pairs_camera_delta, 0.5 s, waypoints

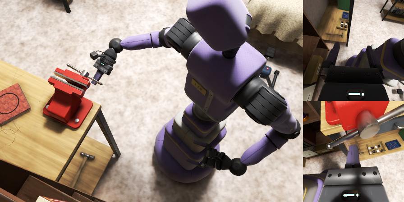R -243 -83 1101, -53 85 6, -82 -53 23, 0. L 167 204 1038, -84 -22 49, 42 -85 33, 68. Camera 1819, 0 -42 -91

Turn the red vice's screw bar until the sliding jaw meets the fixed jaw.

R: position x=+19 y=+8 z=-39 rotation rx=-0.1 ry=-0.1 rz=+0.0 | L: position x=+0 y=-1 z=+0 rotation rx=+0.0 ry=-0.1 rz=+0.1
